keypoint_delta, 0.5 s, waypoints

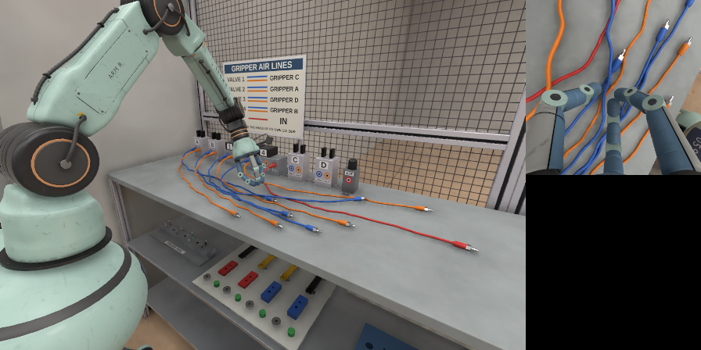R -28 305 777, 32 90 -31, -62 -5 -78, 15, tips 0 -26 147, 8 5 147, -8 5 146. Base. Camera 366, -1 34 94, 100 2 0

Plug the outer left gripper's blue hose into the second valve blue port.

R568515467456511480447498479t500500500i501500500m499500501 B500500500
